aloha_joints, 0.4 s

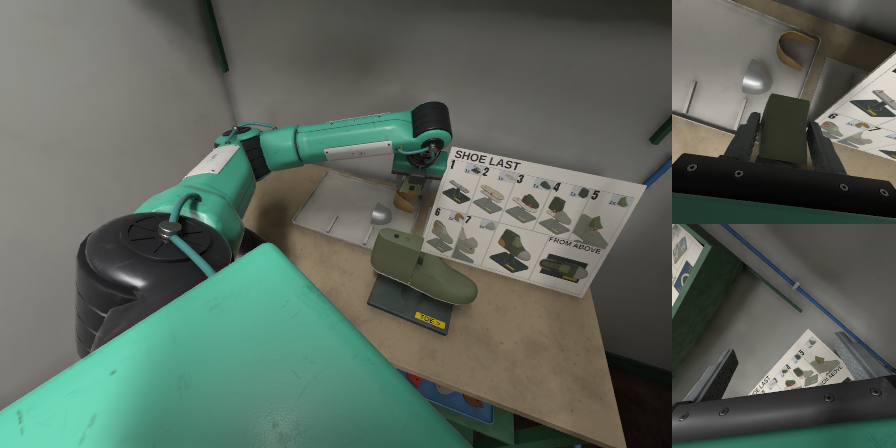R joints 12 31 -3 130 -146 38 48, 607 -242 381, 91 40 7, 34 -67 -66, 110. L joints 59 51 -57 107 -126 99 79, 617 330 209, 27 18 -95, 56 -83 0, 53. Torso joints 723. Base. Head 47 49. Camera 108 58 690, 44 48 -76, 73 -68 0
[1.025, 0.892, -0.998, 1.865, -2.191, 1.728, 1.382, 0.48, 0.205, 0.534, -0.055, 2.264, -2.540, 0.672, 0.837, 1.00, 0.723, 0.000, 0.000, 0.000, 0.825, 0.856]

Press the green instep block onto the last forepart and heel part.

[1.047, 0.913, -0.999, 1.975, -2.122, 1.693, 1.162, 0.39, 0.205, 0.533, -0.055, 2.264, -2.540, 0.672, 0.837, 1.00, 0.723, 0.000, 0.000, 0.000, 0.825, 0.856]
